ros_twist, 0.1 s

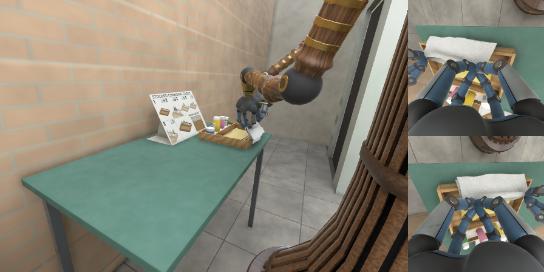R 458 -505 118, -1 35 -94, 70 67 24, 4, tips 0 -14 178, 7 -2 174, -1 9 175, -14 5 177. L 458 -318 119, 0 -34 -94, -71 66 -24, 3, tips 0 13 177, 13 -1 176, -1 -10 175, -17 -4 178. Base. Camera 181 715 378, 45 -84 -31, -87 -49 4

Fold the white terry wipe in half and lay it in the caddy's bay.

right_twist: {linear: {x: 0.075, y: -0.001, z: -0.078}, angular: {x: 0.00, y: 0.00, z: 0.00}}
right_gripper: {position: 0.000}
right_thumb: {thumb_x: 0.000, thumb_y: 0.000, thumb_z: 0.000}
right_index: {index_x: 0.000, index_y: 0.000, index_z: 0.000}
right_middle: {middle_x: 0.000, middle_y: 0.000, middle_z: 0.000}
right_ring: {ring_x: 0.000, ring_y: 0.000, ring_z: 0.000}
left_twist: {linear: {x: 0.078, y: 0.000, z: -0.077}, angular: {x: 0.00, y: 0.00, z: 0.00}}
left_gripper: {position: 0.000}
left_thumb: {thumb_x: 0.000, thumb_y: 0.000, thumb_z: 0.000}
left_index: {index_x: 0.000, index_y: 0.000, index_z: 0.000}
left_middle: {middle_x: 0.000, middle_y: 0.000, middle_z: 0.000}
left_ring: {ring_x: 0.000, ring_y: 0.000, ring_z: 0.000}
cmd_vel: {linear: {x: 0.000, y: 0.000}, angular: {z: 0.00}}
